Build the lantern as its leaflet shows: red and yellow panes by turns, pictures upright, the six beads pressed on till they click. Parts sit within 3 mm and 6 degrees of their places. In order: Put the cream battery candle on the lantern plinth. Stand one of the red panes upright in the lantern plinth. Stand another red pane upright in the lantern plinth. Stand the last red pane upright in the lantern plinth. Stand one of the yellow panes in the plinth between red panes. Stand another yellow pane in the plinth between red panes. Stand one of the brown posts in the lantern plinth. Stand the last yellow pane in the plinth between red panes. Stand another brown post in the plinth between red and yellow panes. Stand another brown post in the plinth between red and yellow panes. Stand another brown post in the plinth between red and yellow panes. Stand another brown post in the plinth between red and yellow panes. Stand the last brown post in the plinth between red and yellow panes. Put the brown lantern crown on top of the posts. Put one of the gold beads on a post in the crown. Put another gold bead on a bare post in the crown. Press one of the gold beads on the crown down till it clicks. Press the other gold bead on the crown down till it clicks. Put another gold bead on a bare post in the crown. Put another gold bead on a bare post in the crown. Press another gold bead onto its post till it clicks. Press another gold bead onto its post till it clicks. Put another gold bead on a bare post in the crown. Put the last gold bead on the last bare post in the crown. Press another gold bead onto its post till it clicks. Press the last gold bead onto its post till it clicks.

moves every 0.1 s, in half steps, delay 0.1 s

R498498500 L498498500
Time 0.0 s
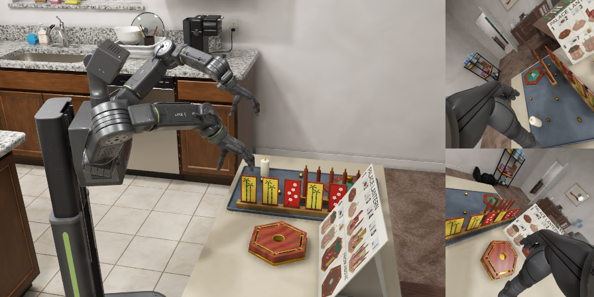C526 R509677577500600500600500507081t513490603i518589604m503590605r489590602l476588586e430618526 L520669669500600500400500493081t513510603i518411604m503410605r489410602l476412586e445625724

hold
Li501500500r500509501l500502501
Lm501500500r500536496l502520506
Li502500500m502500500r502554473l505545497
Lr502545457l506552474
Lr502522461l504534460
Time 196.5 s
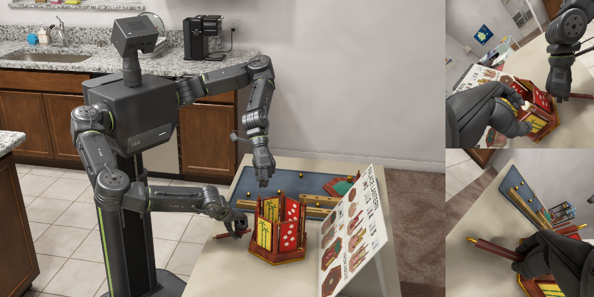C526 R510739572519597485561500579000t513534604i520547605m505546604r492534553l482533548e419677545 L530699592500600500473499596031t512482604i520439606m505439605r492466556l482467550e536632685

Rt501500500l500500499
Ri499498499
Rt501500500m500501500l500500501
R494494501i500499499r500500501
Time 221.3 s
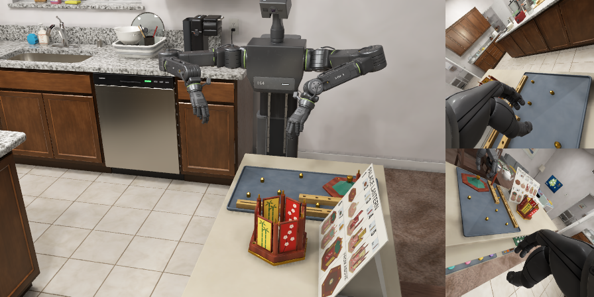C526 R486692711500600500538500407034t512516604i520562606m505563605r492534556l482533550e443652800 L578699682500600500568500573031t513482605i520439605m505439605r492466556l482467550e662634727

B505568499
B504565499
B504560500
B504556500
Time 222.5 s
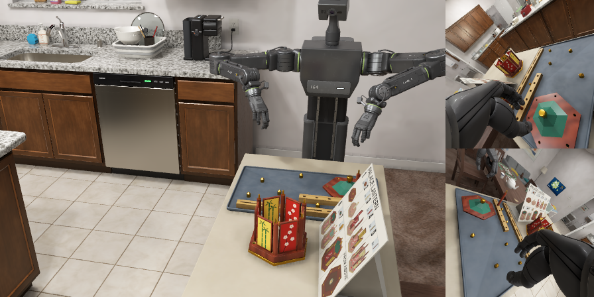C526 R539692695500600500537500407034t512516604i520562606m505563605r492534556l482533550e497652784 L632699666500600500568500573031t513482605i520439605m505439605r492466556l482467550e715634710

hold
hold
hold
hold
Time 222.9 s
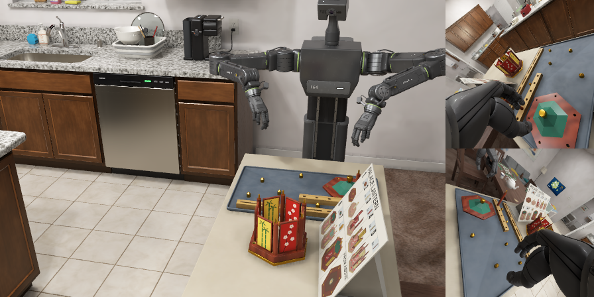C526 R538692696500600500537500407034t512516604i520562606m505563605r492534556l482533550e497652784 L631699666500600500568500573031t513482605i520439605m505439605r492466556l482467550e715634710

hold
hold
hold
R518506496t500499500i500502500m500501500 L496498484
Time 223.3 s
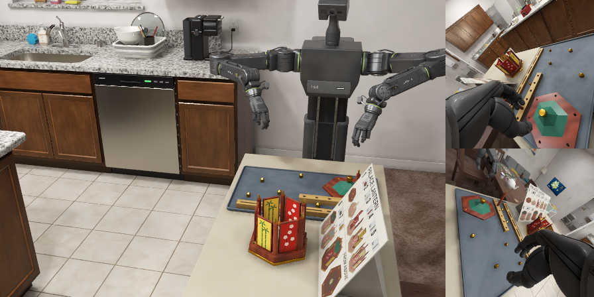C526 R539692696500600500537500407034t512516604i520562606m505563605r492534556l482533550e497652784 L631699666500600500568500573031t513482605i520439605m505439605r492466556l482467550e715634710

R538512486t500495500i500506500m500505500 L490496461
R567524473500498500500 L484496427
R588534461 L476496400
R605540455500496500500 L472496383
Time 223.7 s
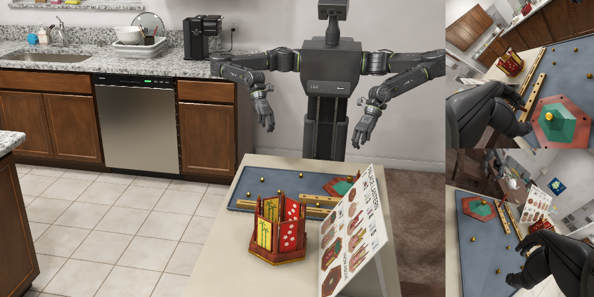C526 R546694693500600500538500407043t512512604i520567606m505567605r492534556l482533550e498652780 L629699658500600500568500573031t513482605i520439605m505439605r492466556l482467550e711634708

R612542452 L472496376e417524460
R615542454 L471500381498502501500e412532462
R616542455498496501500 L475508390e409540465
R616544455e562518401 L482522421
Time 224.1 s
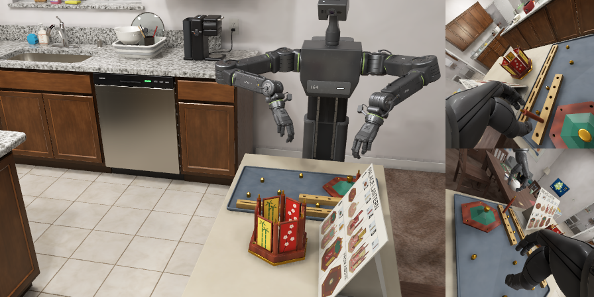C526 R564702684500600501539501408045t512511604i520568606m505568605r492534556l482533550e503655763 L624699637500600501569499572031t513482605i520439605m505439605r492466556l482467550e698638701

R615544454497496499500 L491534457
R615542454 L496528484
R615542454499498498500
R615542454500498500500
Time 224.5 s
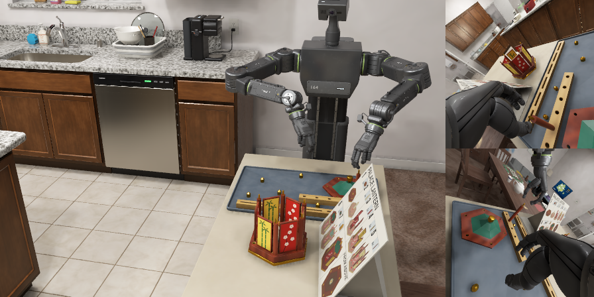C526 R584710676500600500541500409045t512511604i520568606m505568605r492534556l482533550e515659747 L622703628500600501569500572031t513482605i520439605m505439605r492466556l482467550e689644698

R615544454498496501500
R615544454e604526430
R613544454497496499500
R611542453
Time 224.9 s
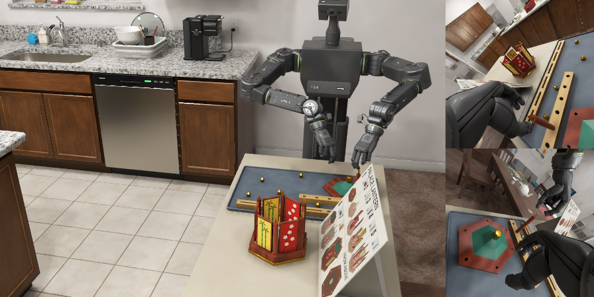C526 R606719666500600501543501410045t512511604i520568606m505568605r492534556l482533550e535665731 L622704628500600500569500572031t513482605i520439605m505439605r492466556l482467550e689644698

R605540455
R585532465498498501500
R561522475
R534512488
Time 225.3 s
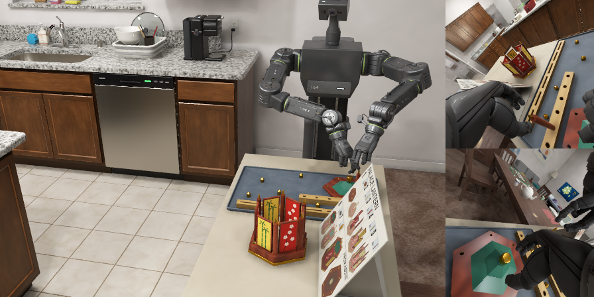C526 R621724660500600501544501410045t512511604i520568606m505568605r492534556l482533550e549669726 L622704628500600500569500572031t513482605i520439605m505439605r492466556l482467550e689644698

hold
hold
R499498503
hold
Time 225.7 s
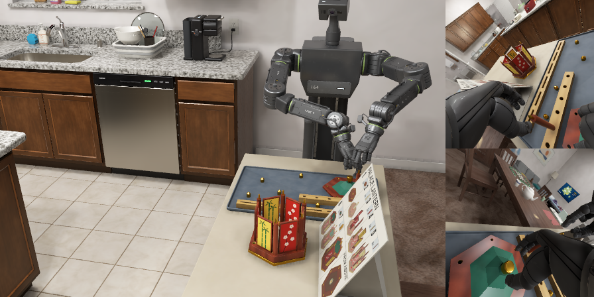C526 R624726658500600501544501410045t512511604i520568606m505568605r492534556l482533550e554670725 L622704628500600500569500572031t513482605i520439605m505439605r492466556l482467550e689644698

hold
hold
hold
R496498501 L495498504
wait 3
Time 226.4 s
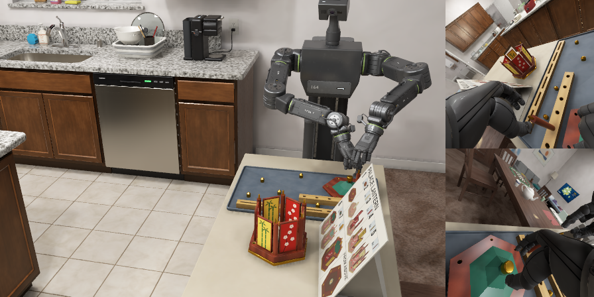C526 R624726658500600500544500410045t512511604i520568606m505568605r492534556l482533550e554670725 L622704628500600500569500572031t513482605i520439605m505439605r492466556l482467550e689644698

L499498504
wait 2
R499512504 L499510504
R500528506 L499522504500498500500
R499538504499500498500 L501536504
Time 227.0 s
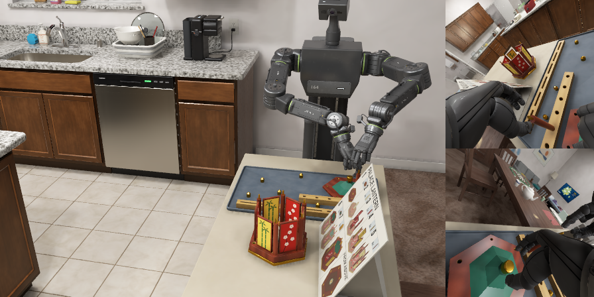C526 R624727658500600500544500410045t512511604i520568606m505568605r492534556l482533550e554670725 L622705629500600500569500572031t513482605i520439605m505439605r492466556l482467550e689644698

R499538504 L501540504
R499526503 L499540504
L499534504
R497504503 L499522504
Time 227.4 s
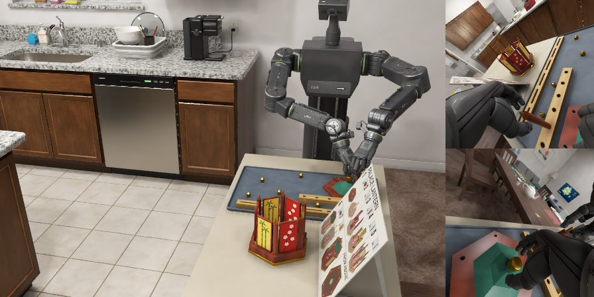C526 R624733658500600500544500410045t512511604i520568606m505568605r492534556l482533550e555674725 L622712629500600500568500573031t513482605i520439605m505439605r492466556l482467550e689649698

Re501494497
hold
hold
hold
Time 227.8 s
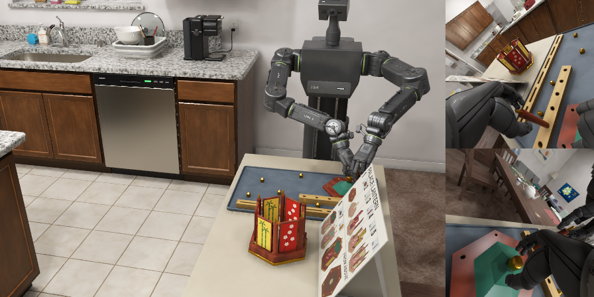C526 R623733658500600500544500410045t512511604i520568606m505568605r492534556l482533550e554674725 L622714629500600500568500573031t513482605i520439605m505439605r492466556l482467550e688650698

hold
Lt501489500i498508501m498510501
Lm498509501
Li498508500m498510500
Li499508499m500507499
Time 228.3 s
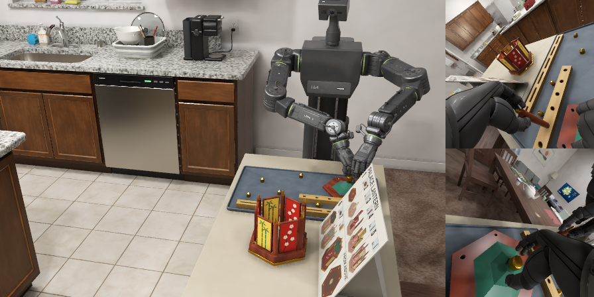C526 R623733658500600500544500410045t512511604i520568606m505568605r492534556l482533550e554673725 L622714629500600500568500573013t514473605i518447606m503448606r492466556l482467550e689650698

Lm500505499
Li500505499m500504499
Lt500497499i500506498m500505498
Lt500495499i500507498m500506498
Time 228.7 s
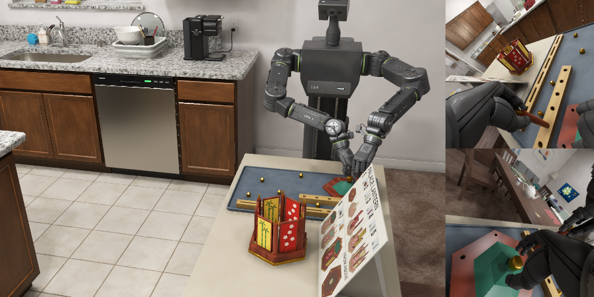C526 R623733658500600500544500410045t512511604i520568606m505568605r492534556l482533550e554673725 L622714629500600500568500573010t513474605i518451606m503452606r492466556l482467550e689650698

Lt500493498i500508498m501506498
Lt500491498
Lt500489497i499506498
Lt500486496i498505498m500503498
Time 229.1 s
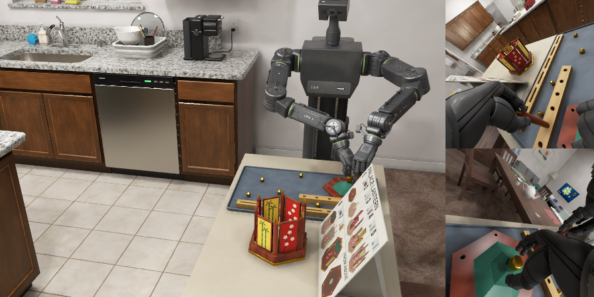C526 R623733658500600500544500410045t512511604i520568606m505568605r492534556l482533550e554673725 L622714629500600500568500573008t513474605i518454605m504454605r492466556l482467550e689650698

hold
hold
Rt502514500i497487500m498488500 Lt499498500i501500500m500500499
Rt502515500i498489501m498489501 Lt499497499i502500499
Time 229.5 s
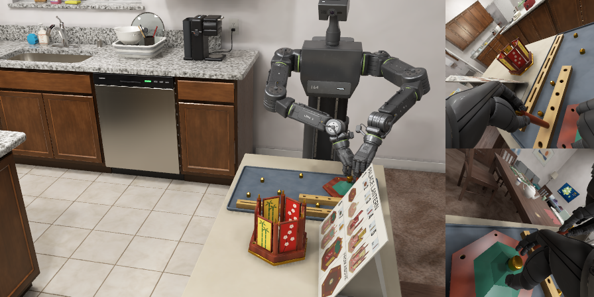C526 R623733658500600500544500410044t512511604i520568606m505567605r492534556l482533550e554673725 L622714629500600500568500573008t513473605i517452606m503453605r492466556l482467550e689650698

Ri498489500m498489500 Lt499495499i502500499
Ri499491499m500492499 Lt499493498m500502500
Rt501505500m500494499 L499498503t500492497i500503498m500504499
Rt500507499i500492498m500495499 Lt500492497i499504499m501506499
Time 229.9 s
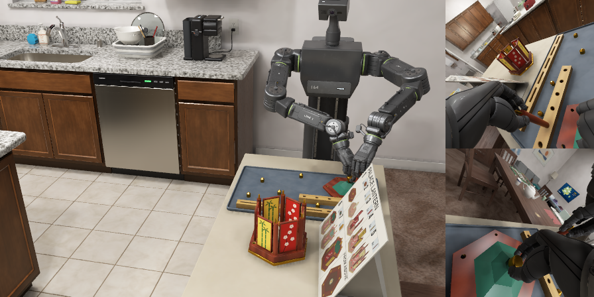C526 R623733658500600500544500410019t514523605i518555606m503555606r492534556l482533550e554673725 L622714629500600500568500573009t512472605i519451605m503451606r492466556l482467550e689650698

Rt500509499i500490498m500494499
Rt500512497i500490497m500492498
Rt501514496m501490497 Lt499499500i499501500m500502498
Rt501516494m501490496 Li498501500m499503497
Rt501518494 Lt499497500i497502500m499504496
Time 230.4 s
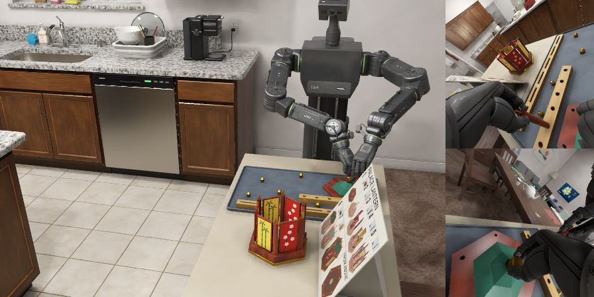C526 R624733658500600500544500410016t514523605i518552606m503552606r492534556l482533550e554673725 L622714629500600500568500573009t512473605i518452605m504452606r492466556l482467550e688650698

Lt500495500i497503500m499505496
Lt501492499i499504500m500505497
Lt501490498i501504500m501505499
R499488504 L499490504
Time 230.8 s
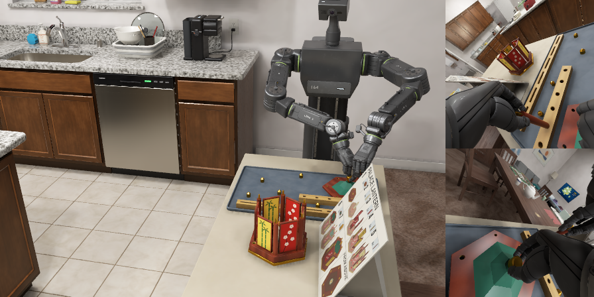C526 R623733658500600500544500410016t514523605i518553606m504551606r492534556l482533550e554673725 L622714629500600500568500573009t512474606i515452606m502453604r492466556l482467550e688650698

R499470504 L499476504
R483448506498504501500 L501454508
R452434515498510501500 L504430518e512460504
R420426525500516500500 L511416536
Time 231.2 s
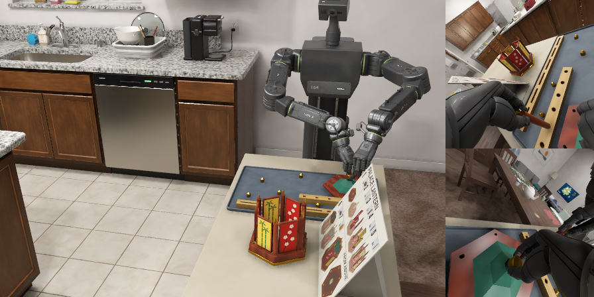C526 R623729659500600500544500410016t514523605i518553606m504551606r492534556l482533550e553672725 L622710629500600500568500573008t512473606i517452607m503453605r492466556l482467550e689648698

R397426533500520500500 L518408560
R387430535500522500500 L527406580
R385432536500524500500e409462542 L530406589
R385434534502524499500e413458547 L534408592
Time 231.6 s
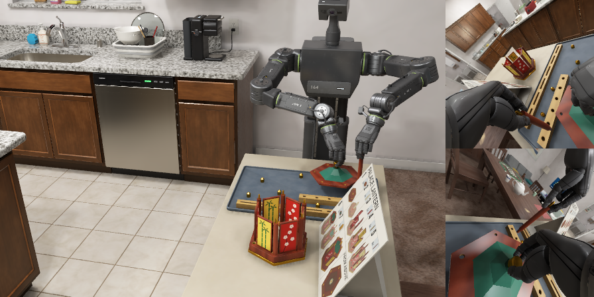C526 R608717663500600499534499406016t514523605i518553606m504551606r492534556l482533550e538666730 L625696637500600499568501573008t513473606i517452607m503453605r492466556l482467550e698637701

R385432534503524501500 L534408592
R383432534503524501500 L533410590e560454546
R383432536503524501500 L530410589e553458547
R383432534500526500500 L526422578e543464542
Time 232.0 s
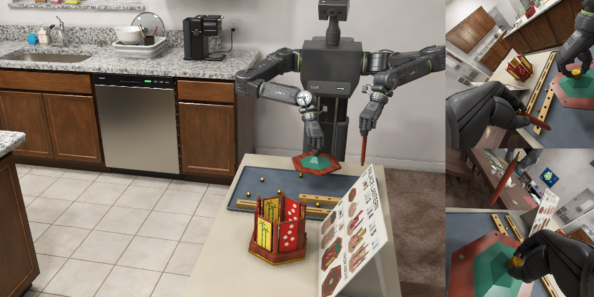C526 R588706668500600499521499402016t514523605i518553606m504551606r492534556l482533550e523659739 L631680652499600499568501573008t513473606i517452607m503453605r492466556l482467550e710629709

R383434534500526500500 L521438563e533478531
R385434534500524500500 L514460539
R386436533503524501500 L508478521
R402442529503520501500
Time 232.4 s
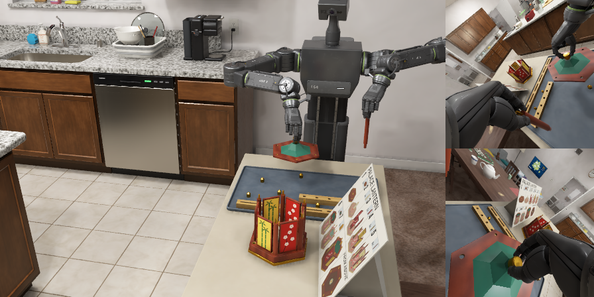C526 R568695674501600499506499400016t514523605i518553606m504551606r492534556l482533550e511653750 L635669663499600499568501573008t513473606i517452607m503453605r492466556l482467550e717624716

R424454524503516501500
R449468517500510500500
R474482510500506500500
hold
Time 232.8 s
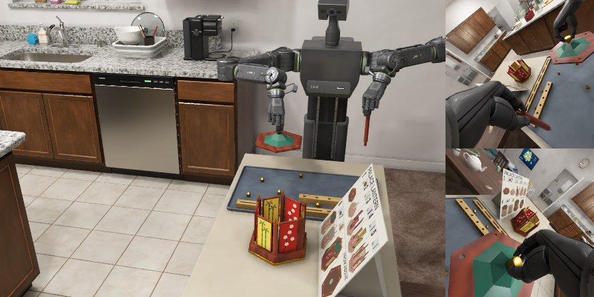C526 R553687678500600499495499400016t514523605i518553606m504551606r492534556l482533550e505650760 L635668663500600500568500573008t513473606i517452607m503453605r492466556l482467550e718623716

hold
hold
hold
hold
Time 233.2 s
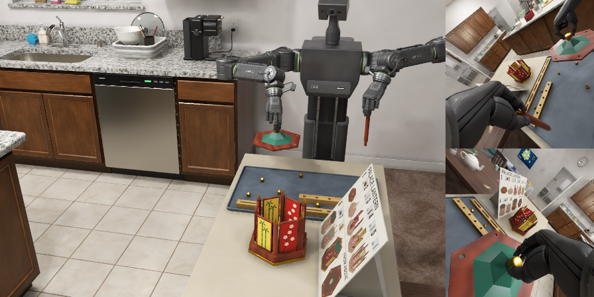C526 R553687678500600500494500400016t514523605i518553606m504551606r492534556l482533550e505650760 L635668663500600500568500573008t513473606i517452607m503453605r492466556l482467550e718623716

hold
hold
hold
B500498500
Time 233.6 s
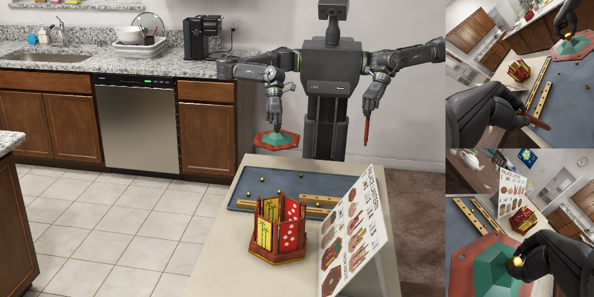C526 R553687678500600500494500400016t514523605i518553606m504551606r492534556l482533550e505650760 L635668663500600500568500573008t513473606i517452607m503453605r492466556l482467550e718623716

B500494500
R501498504 B499487500
B498479500
B498471499
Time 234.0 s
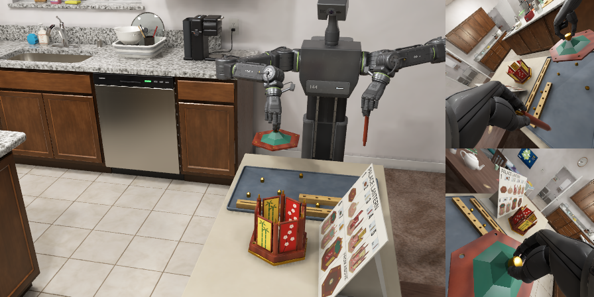C526 R551687679500600500494500400016t514523605i518553606m504551606r492534556l482533550e503650761 L633668664499600500568500573008t513473606i517452607m503453605r492466556l482467550e715623717

B497465499
B497459499
B496453499
B496447499
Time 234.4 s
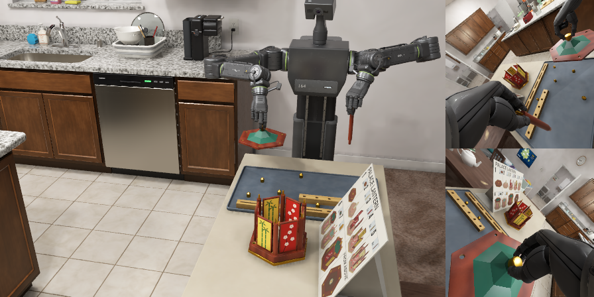C526 R537687684500600500494500400016t514523605i518553606m504551606r492534556l482533550e489650766 L619668668500600500569500573008t513473606i517452607m503453605r492466556l482467550e701623721

B496443499
L496498506 B496439499
B495436499
B495433499
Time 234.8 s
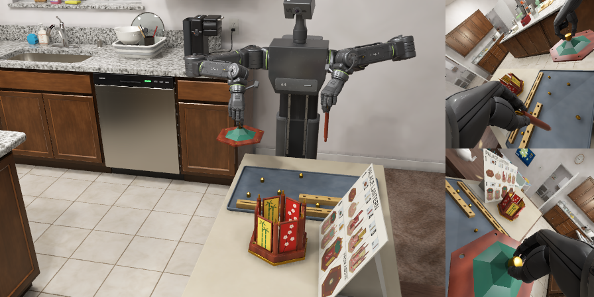C526 R514687691500600500494500400016t514523605i518553606m504551606r492534556l482533550e466650773 L596668676500600500569500573008t513473606i517452607m503453605r492466556l482467550e678623728

B495431499
B495430499
B495431499
B495431499
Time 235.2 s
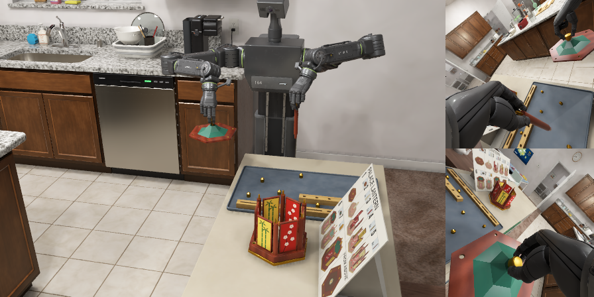C526 R485687700500600500494500400016t514523605i518553606m504551606r492534556l482533550e438650782 L567668685500600500569500572008t513473606i517452607m503453605r492466556l482467550e650624736

B495432499
B495435499
R501496502 B495438498
B495441498
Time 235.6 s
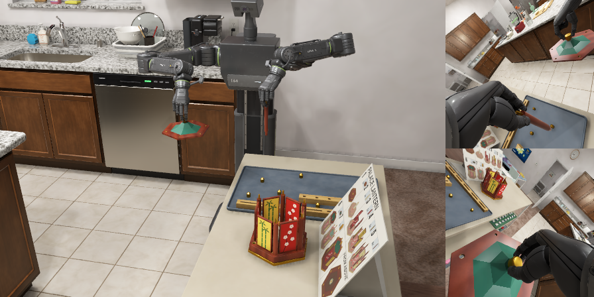C526 R454687710501600500493500400016t514523605i518553606m504551606r492534556l482533550e404650794 L535668694500600500569500572008t513473606i517452607m503453605r492466556l482467550e616624747

B496446499
B496451500
B497457499
B497463499
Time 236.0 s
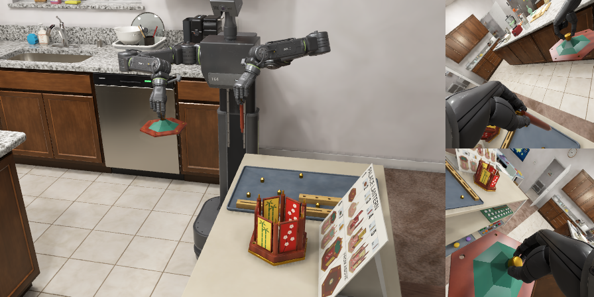C526 R434687717501600500493500400016t514523605i518553606m504551606r492534556l482533550e388650799 L516668701500600500569500572008t513473606i517452607m503453605r492466556l482467550e600623752

B498469499
B498476500
B499483500
B499491500
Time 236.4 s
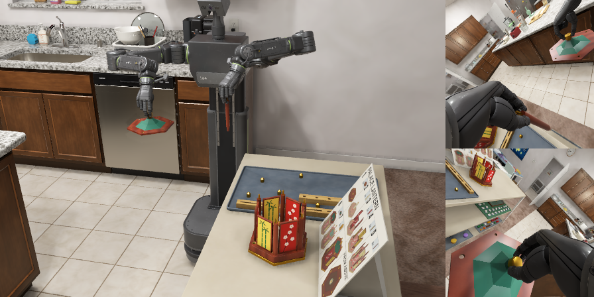C526 R421687721501600500493500400016t514523605i518553606m504551606r492534556l482533550e375650804 L502668705500600500570500572008t513473606i517452607m503453605r492466556l482467550e587624756

B501496501
B504497504
B508493509
B513489514
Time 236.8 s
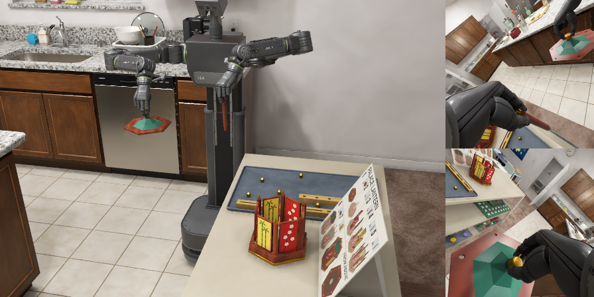C526 R419686721500600499493499400016t514523605i518553606m504551606r492534556l482533550e372650803 L501668705500600500569500572008t513473606i517452607m503453605r492466556l482467550e584624757

B518484519
B523480523
B528477528
B532474532
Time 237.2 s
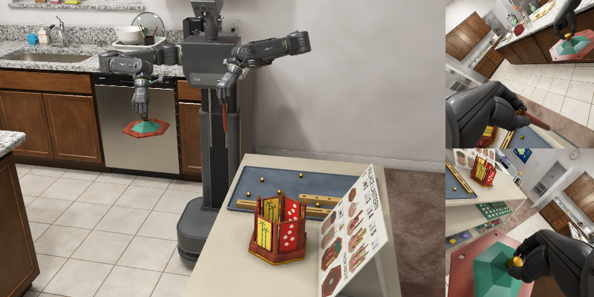C526 R418687712500600500499500400016t514523605i518553606m504551606r492534556l482533550e367650791 L500668700500600500565500576008t513473606i517452607m503453605r492466556l482467550e581624756

B536470537
B540467540
B544464544
B547462547
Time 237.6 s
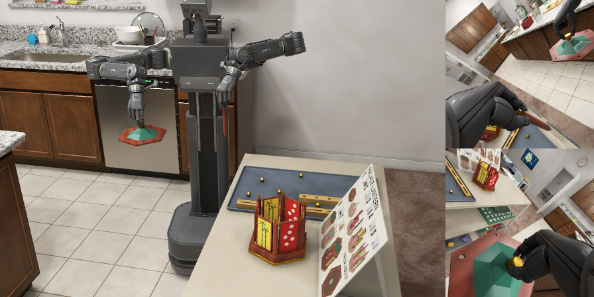C526 R417687692500600500509500400016t514523605i518553606m504551606r492534556l482533550e358650766 L500668690500600500557500582008t513473606i517452607m503453605r492466556l482467550e574624753

B549460550
B552458552
B554456555
B556455556
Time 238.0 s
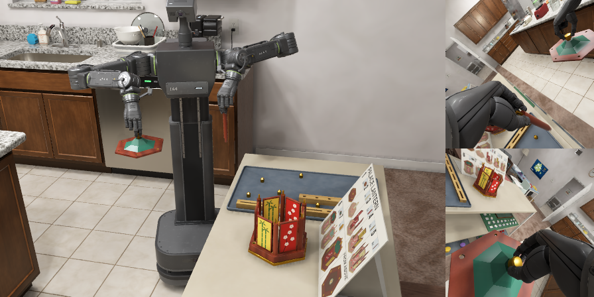C526 R419687662500600500525500403016t514523605i518553606m504551606r492534556l482533550e348650720 L502668673500600500543500590008t513473606i517452607m503453605r492466556l482467550e563624748

B557454557
B559453558
B559453559
B559453559
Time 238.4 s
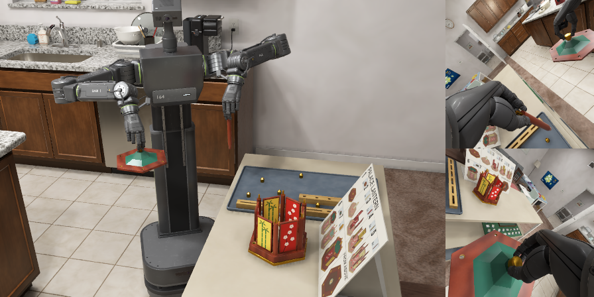C526 R427687632501600500542500409016t514523605i518553606m504551606r492534556l482533550e347650676 L507668657500600500527500596008t513473606i517452607m503453605r492466556l482467550e555624741

B558453558
B557454557
B556455556
B554457555
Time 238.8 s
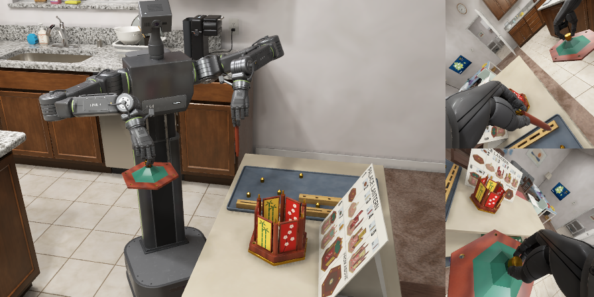C526 R440687603501600500557500418016t515524605i518552606m504552606r492534556l482533550e354650634 L514668641500600500510500600008t513473606i517452607m503453605r492466556l482467550e547624732

B552458552
B550460549
B547462547
B543465544
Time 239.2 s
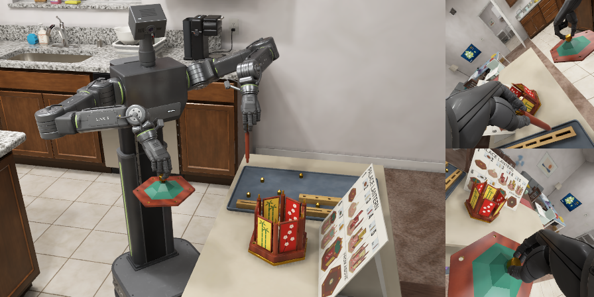C526 R454687582501600500567500426015t515524605i518552605m504552606r492534556l482533550e362650606 L522668630500600500496500600008t513473606i517452607m503453605r492466556l482467550e543624726

B539468540
B535471536
B531474532
B527477527
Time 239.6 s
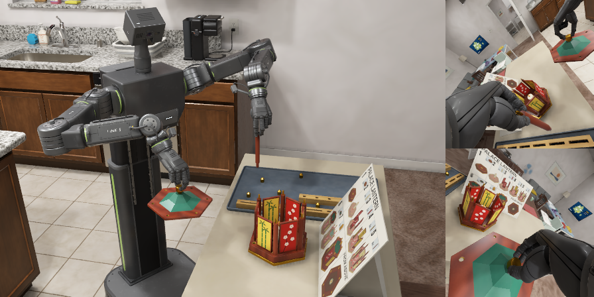C526 R468687565501600500576500435015t515524605i518552605m504552606r492534556l482533550e374650578 L530668621500600500484500599008t513473606i517452607m503453605r492466556l482467550e539623719

B522481523
B517485518
B513489513
B508493508
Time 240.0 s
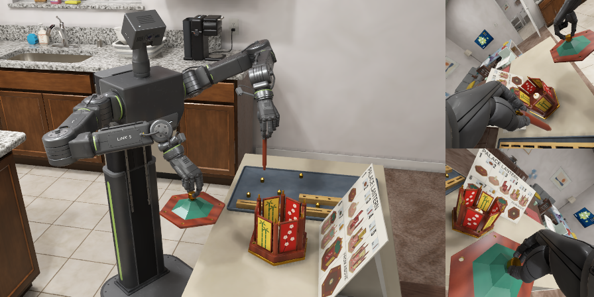C526 R478687556501600500580500440015t515524605i518552605m504552606r492534556l482533550e384650560 L536668616500600500477500597008t513473606i517452607m503453605r492466556l482467550e537623715

B503497504
hold
hold
hold
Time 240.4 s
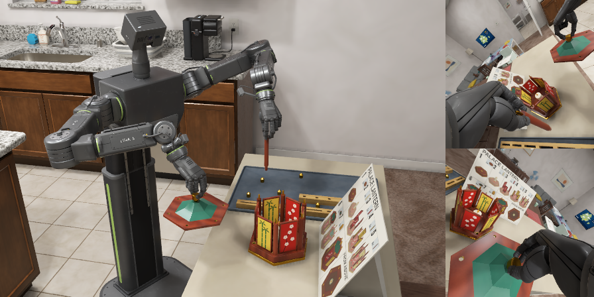C526 R480687555501600500581500441015t515524605i518552605m504552606r492534556l482533550e385650559 L537668616500600500476500597008t513473606i517452607m503453605r492466556l482467550e537623714

hold
hold
hold
hold
